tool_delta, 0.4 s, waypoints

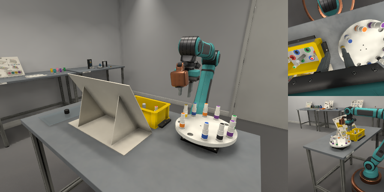R 202 214 690, -1 100 1, 80 1 -60, 36. Camera 386, 0 31 95, 100 0 0

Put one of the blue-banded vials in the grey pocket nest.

R517551515499500500500
